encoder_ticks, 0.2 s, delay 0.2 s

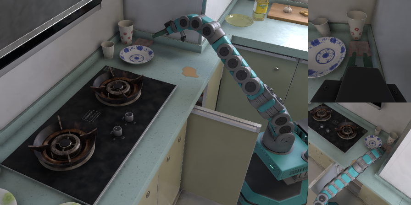R joints 16 15 19 -1 -18 24 -14, 544 -646 892, 53 -63 -57, -76 -65 0, 22. Torso joints 195. Camera 1133 918 1782, -27 -72 -64, -94 34 1
2236,2223,2263,2039,1846,2322,1894,22,195

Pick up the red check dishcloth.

2406,2271,2179,2007,1985,2350,1940,22,195
